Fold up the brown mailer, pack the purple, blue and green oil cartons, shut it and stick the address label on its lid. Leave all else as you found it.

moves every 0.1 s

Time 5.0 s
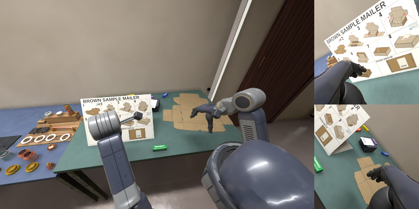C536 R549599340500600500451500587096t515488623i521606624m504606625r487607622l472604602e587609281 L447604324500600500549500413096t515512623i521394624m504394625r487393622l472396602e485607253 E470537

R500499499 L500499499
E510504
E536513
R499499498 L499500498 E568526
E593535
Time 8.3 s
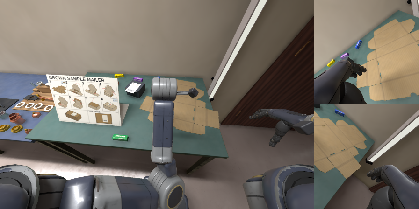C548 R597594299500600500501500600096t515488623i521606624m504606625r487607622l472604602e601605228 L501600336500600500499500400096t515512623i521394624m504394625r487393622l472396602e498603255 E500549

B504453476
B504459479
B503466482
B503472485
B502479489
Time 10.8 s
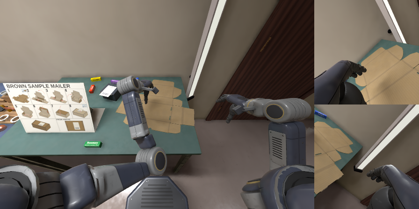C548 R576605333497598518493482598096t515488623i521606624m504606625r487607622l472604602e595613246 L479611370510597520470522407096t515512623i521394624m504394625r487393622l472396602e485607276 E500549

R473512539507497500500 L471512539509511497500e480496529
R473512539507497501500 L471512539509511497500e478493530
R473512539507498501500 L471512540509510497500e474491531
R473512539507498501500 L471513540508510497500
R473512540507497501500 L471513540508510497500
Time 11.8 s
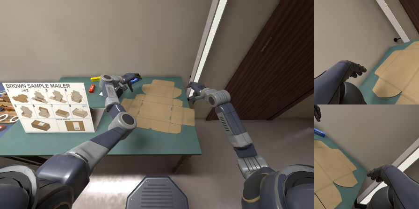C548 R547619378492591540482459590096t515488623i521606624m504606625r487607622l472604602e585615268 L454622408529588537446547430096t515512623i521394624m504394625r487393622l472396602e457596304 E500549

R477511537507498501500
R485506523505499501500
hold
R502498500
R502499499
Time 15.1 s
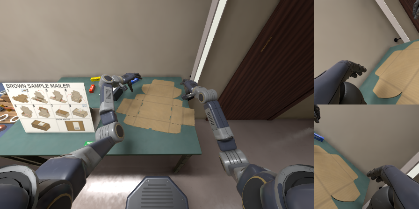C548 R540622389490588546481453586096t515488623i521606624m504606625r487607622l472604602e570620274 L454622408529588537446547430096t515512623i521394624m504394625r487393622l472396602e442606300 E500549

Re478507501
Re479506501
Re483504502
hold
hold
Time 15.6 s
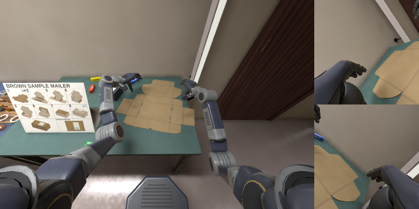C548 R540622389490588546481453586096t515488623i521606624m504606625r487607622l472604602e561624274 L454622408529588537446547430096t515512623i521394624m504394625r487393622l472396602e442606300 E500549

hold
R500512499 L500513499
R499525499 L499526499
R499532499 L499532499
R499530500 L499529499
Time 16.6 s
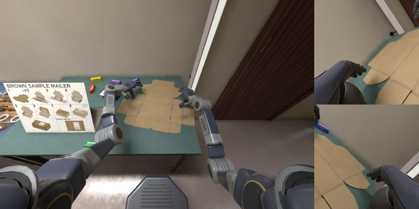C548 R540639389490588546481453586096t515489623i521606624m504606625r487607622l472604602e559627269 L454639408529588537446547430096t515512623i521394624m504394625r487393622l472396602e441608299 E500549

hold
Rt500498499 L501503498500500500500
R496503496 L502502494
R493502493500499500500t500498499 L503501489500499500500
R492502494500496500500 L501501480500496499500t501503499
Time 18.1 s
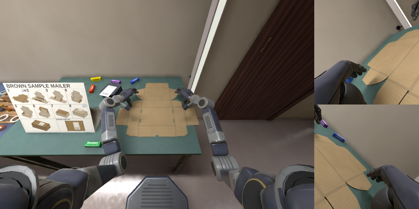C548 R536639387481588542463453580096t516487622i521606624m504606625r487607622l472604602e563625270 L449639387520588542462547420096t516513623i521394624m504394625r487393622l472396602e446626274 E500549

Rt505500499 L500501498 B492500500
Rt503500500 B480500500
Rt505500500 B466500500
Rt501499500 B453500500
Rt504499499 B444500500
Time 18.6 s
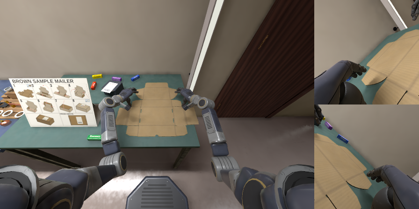C548 R535639386481589542463454580096t516491623i521606624m504606625r487607622l472604602e563625268 L449639386520588542462547420096t514512623i521394624m504394625r487393622l472396602e446626272 E500549

Rt497500499 Lt503504499 B440500500
Rt502500499 B441500500
Rt502500500 B444499499
Rt500501500 Lt502501500 B451499499
Lt503500500 B461500500
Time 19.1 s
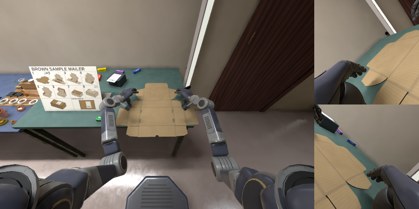C548 R535639387480588542463453580096t516491622i521606624m504606625r487607622l472604602e563625271 L449639387520588542462547420096t515515622i521394624m504394625r487393622l472396602e446626275 E500549

Rt503500501 B474500500
Rt502500500 Lt502499501 B488500500
Rt502500500 Lt501498501
Rt503500500
Rt502501500 Lt500496501
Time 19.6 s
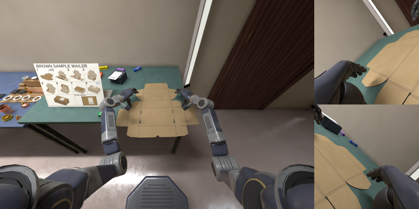C548 R535639387480588542463453580096t517490622i521606624m504606625r487607622l472604602e563625270 L449639387520588542462547420096t518516622i521394624m504394625r487393622l472396602e446626274 E500549

Rt500502501 Lt498495502
Rt497502501 Lt498494502
Rt502501501
Lt498496501
Rt502501500
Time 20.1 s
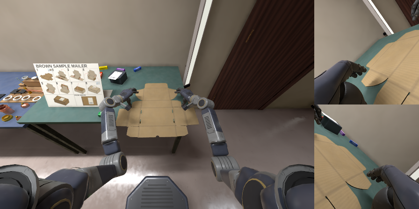C548 R535639386480589542463453580096t517491623i521606624m504606625r487607622l472604602e563625270 L449639387520588542462547420096t516512623i521394624m504394625r487393622l472396602e446626274 E500549

Rt499501500
R499498499500500500500t501502500i500498501m500498500r500498500l500499501 L500499499t499492502i500502501m500502500r500503500l500502501
R497485496499498499500 L497488500502503499500t500485501i500510501m500511500r500511500l500508504
R493468492498496498500t501502500 L494475501505506499500t500486501i500511501m500512500r500512500l500508504
R487473482495492495500t499498501 L492475499508509498500t500490500i500512500m500512500r500512500
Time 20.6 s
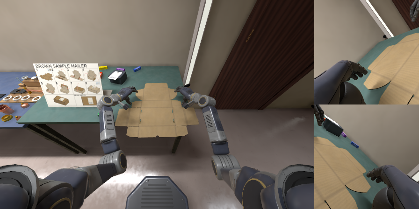C548 R534635385480589540461455580096t518493623i521604625m504605625r488605622l472603603e564624272 L449636387522588543460548422084t515501625i521402626m504400625r488401622l472401605e445625276 E500549

R481490470492488493500t496497501 L493484495509512497500t500490500i500511500m500512500r500512500l501506503
R478502464491486492500t497497500 L494491493509513497500t500491500i500512500m500512500r500512500l501512503
R478505464491486492500t499499500 L494493493510514497500t500496500i500505500m500510500r500505500
R477506464490486492500 L494494494510514497500t500497500i500504500m500505500r500505500l500507501
R477506464490486492500 L494494494510513497500t500495500i500503500m500501500l500503500
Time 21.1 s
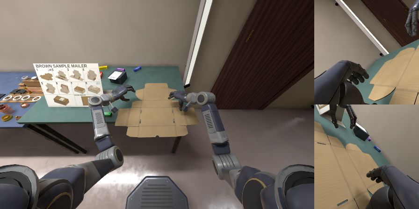C548 R522633366487597521436476573096t515490624i521604625m504605625r488605622l472603603e564624272 L446628385539577551446564445056t515489625i521416626m504419625r488416622l473416609e441624279 E500549

R477505464490486492500 L494495493510513498500t500501500i500501500m500501500r500502500l500501500
R477506464490486492500 L494495493510513498500t500495500i500503500m500503500r500501500l500501500
R479513468492487493500 L497496496506509498500t501482497i500511499m500507499
R483523473493490494500 L499498498t500500499i500501500m499500500
R490528483495494496500 Lm500498500
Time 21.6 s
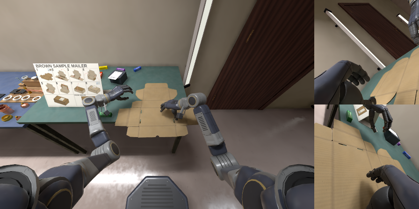C548 R512640348498600503418497558096t515490624i521604625m504605625r488605622l472603603e563624272 L444626382551568553440572464037t515476624i521425625m504423625r488419622l473417609e437621284 E500549

R497526493 L501499499500500500500
R500517498504499500500
R501508497509500500500 L500500500
R501507497511500500500 L501511502
R502507497512500500500 L502522504
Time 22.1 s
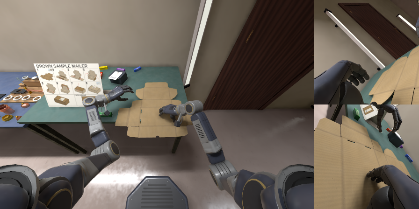C548 R510645347499599510417494556096t515488623i521604625m504604625r488605622l472603603e561628265 L444626383551568553440572465051t515486624i521420626m504420625r488419622l473417609e437621284 E500549

R502507498508500501500 L502528505
R502507500504500501500 L503528505
R502507501501500501500t501502501 L515519504
L529506501
Rt501503501m500502500 L529488498
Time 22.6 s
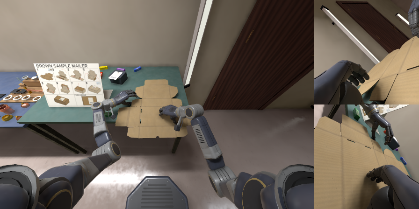C548 R510645347500598520417489555096t515488623i521604625m504603625r488605622l472603603e559630261 L451639385551568553440572464051t515487624i521420626m504420625r488419622l473417609e439622283 E500549

Rt501504501 L519473495
L516467494500503500500t502499501
L520469494500506501500
Rt501505502m501502501 L525475495500508501500
L531483497500510502500t502498500
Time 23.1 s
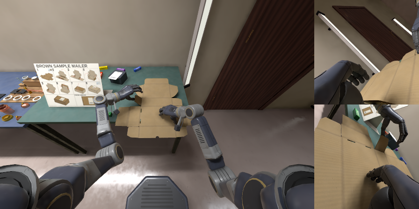C548 R510645347500598520417489555096t515488623i521604625m504604625r488605622l472603603e559630261 L462624383553569549437571469053t514489625i521420626m504420625r488419622l473417609e442622283 E500549

Rt500505502 L533494500498511502500t502497500
L532506504495510501500
R501509501496500501500m500502500e505498505 L529517507491507503500t502497500
R501509502491500501500t500505502 L524525509488503506500t501497500
R502509503488500501500 L520530509487500508500t501497500
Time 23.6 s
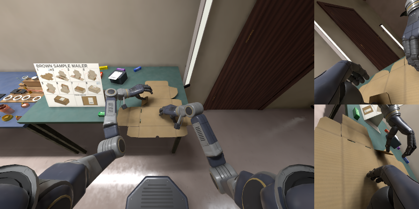C548 R511645347500599513417493556096t514489623i521604625m504605626r488605622l472603603e561628265 L477629384555577532428563471051t516487625i521420626m504420625r488419622l473417609e444617290 E500549

R502509503487499502500 L516530508489499508500
R502508501491499502500 L503512504495500502500
Rm499500500 L488488500502500494500
Rm499499501 L475477498504497491500
L469478498503494493500t499501500
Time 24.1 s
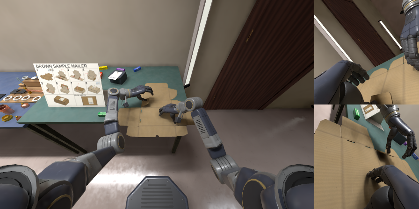C548 R510645347498600502417497556096t515491624i521604625m504606624r488605622l472603603e563625270 L476631386555579527429562465049t516484625i521420626m504420625r488419622l473417609e442615292 E500549

Rm499498501 L467485499502493496500t499502500
L466493500501492499500
Rt500503501 L476499500500494500500
Rm500498502 L490500500
Rm500497502
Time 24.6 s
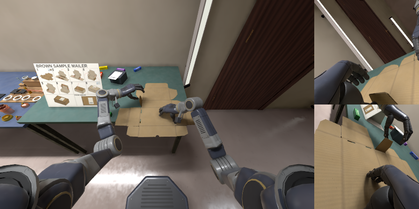C548 R511645348498600502417497556096t515490623i521604625m504606625r488605622l472603603e563625270 L462627386555576534436565459051t515486625i521420626m504420625r488419622l473417609e440617290 E500549

Rt500504500
hold
Rt497503500
Rt499502500
Rt498501500m500496502 L501500501
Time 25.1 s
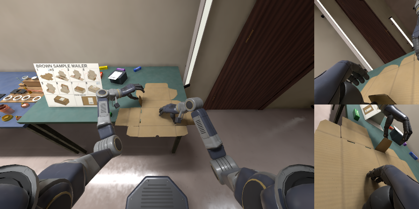C548 R510645348497600502417497556096t515490623i521604625m504605625r488605622l472603603e563626270 L462627386555576534435564459051t515486625i521420626m504420625r488419622l473417609e440617290 E500549

hold
Rt500502501
Rt497503500
hold
R501504499t499501500i500502499m499498501r500502500l500501499 L498500492
R501492499t497500500m499499501 L494500474499500501500
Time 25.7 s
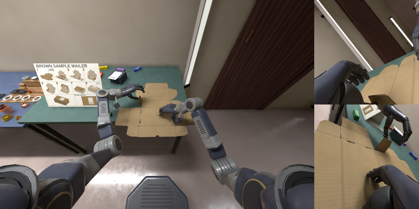C548 R510645347497600502417496556096t514490622i521604625m504605626r487605622l472603603e563626270 L462627385555576534435564459051t515486625i521420626m504420625r488419622l473417609e440618289 E500549

R500485505499498498500t498500500 L491500458499500502500
R499488517500493499500t501498501m500501500 L490499452499500502500
R499498527501488500500t501499501m501502499 L492499451
R498503532501486500500 L497500451499500501500
R498508527501488500500t501499500 L504501452499499501500
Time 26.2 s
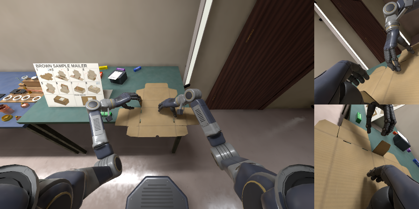C548 R510642357499600502409498542096t514488623i521606624m504606626r487607622l472604602e565618282 L458627360552579534434562458051t515486625i521420626m504420625r488419622l473417609e441628269 E500549

R499517514501494500500 L509501452499498500500
R501521503501498500500 L512500452500498499500
R501516498 L513500451500498499500
L513502454500498500500
Rt501502501m499502501 L514503456499498500500
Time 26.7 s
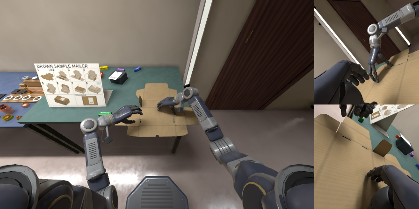C548 R510646363498600504407496537096t515486622i521606624m504605624r487607622l472604602e564616287 L464628336550579536436562455051t515486625i521420626m504420625r488419622l473417609e441634242 E500549

L519503458499498500500
Rt500503501 L531505464499498501500
Rt500504501 L540511471498498501500
Rm499503501 L540518476498498501500
L531527483499499501500e484486470
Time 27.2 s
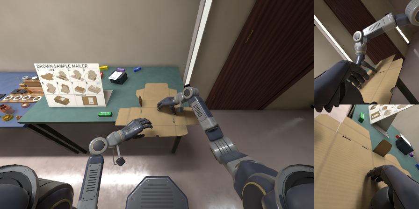C548 R510645363498600504407497537096t515486622i521606624m504605625r487607622l472604602e564616287 L480632317547580536437559451051t515486625i521420626m504420625r488419622l473417609e436628215 E500549

Rt500505502m499503502 L516540493
Rm499503502 L504543507
Rt500505502 L500525524
Rt500505502m498504501 L499502531
L499482522499499501500
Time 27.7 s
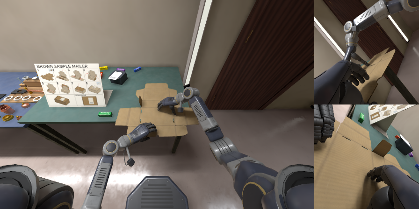C548 R510646363497600505407496537096t515487623i521606624m505606626r487607622l472604602e564616286 L484647322547581536436559451052t516487625i521420626m504420625r488419622l473417609e434629218 E500549

L500471512499498502500
Rm499504500 L500467512499498502500
Rt500505501 L501469517499499502500t497495500
L500473524499499502500t497493499
L500479529498498502500
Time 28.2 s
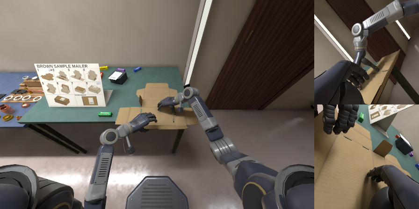C548 R510645363498600504407496537096t515487623i521606624m503606626r487607622l472604602e564616287 L484632330543583536436556448056t517491625i521420626m504420625r488419622l473417609e437632230 E500549

Rm500503500 L500486533497498502500t496492499
Rm501503500 L500494535497497503500t496492500
L500502536497496504500t496491500
Rm501503500 L501510534496496505500t496492500
L501517531496497505500t496493499
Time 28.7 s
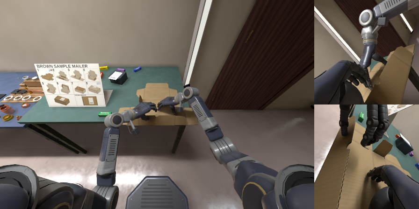C548 R510646363498600504407497537096t515487623i521606624m503607625r487607622l472604602e564616287 L484630346536588532436548441053t516488625i521420626m504420625r488419622l473417609e441633249 E500549

Rt500506501 L500514520498498504500t495493499
Rm501503500 L499498497501500500500
Rt500505501 L499487478504503496500
L499484467506504494500
Rm502500500 L491487466
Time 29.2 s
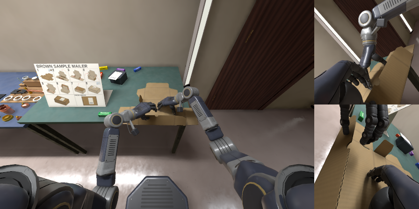C548 R510646363499600504407498537096t516488623i521606624m504608625r487607622l472604602e564616287 L484628342538586534435551443048t512483624i521420626m504420625r488419622l473417609e440634245 E500549

Rm501500501 L473489474497498503500t499499500
L458490482492495508500t500501500
Rm502499501 L453491485490493510500t501502501
Rt499504500m502499501 L452493483489493509500t502504501
L452495479491492506500t503504500
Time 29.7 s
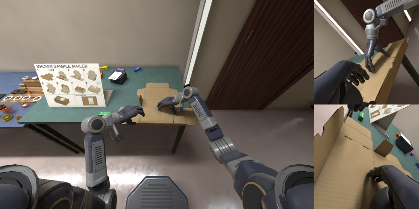C548 R510646363499600504407498537096t516488623i521606624m504608624r487607622l472604602e564616287 L464623331525593526436536432049t513484624i521420626m504420625r488419622l473417609e441634244 E500549

Rm502498502 L454499474493492503500t502503500
Rt498506501 L457504469495492499500
Rt498506502m502497502 L458507467496492496500
L458508467496492496500
L465507472497493496500
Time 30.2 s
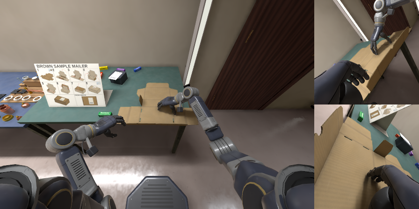C548 R510645363498600504407497538096t516487622i521606624m504608625r487607622l472604602e564616287 L442625317523595522446531422052t515487624i521420626m504420625r488419622l473417609e443633236 E500549

Rt498506501 L482504484
Rm502498502 L495502495499499500500
Rt498506501
Rm502497501
R500516496m502496501
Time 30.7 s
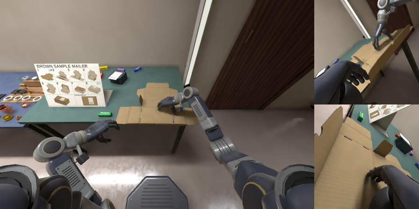C548 R510645363498600504407497538096t515487622i521606624m504608625r487607622l472604602e564616287 L435626311525595521451531419052t515487624i521420626m504420625r488419622l473417609e444633234 E500549

hold
L500500501
Rt497506501m502496502 L499500501
Rm502495502 L499501501
L500501501
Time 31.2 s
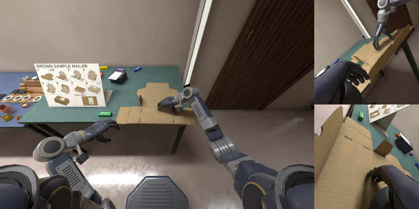C548 R510646363498600504407497538096t515487622i521606624m504608625r487607622l472604602e564616287 L435626311525595521451531419052t515487624i521420626m504420625r488419622l473417609e444633235 E500549

hold
Rm503495502
Rm503494502
L500502501t500503500i500497500m500497500r500497500l500497500
L499518503t500512500i500488500m500488500r500489500l500489498
L498536505500501500500t500520500i500481500m500480500r500481500l499483495
L497545506500502500500i500486500m500483500r500483500
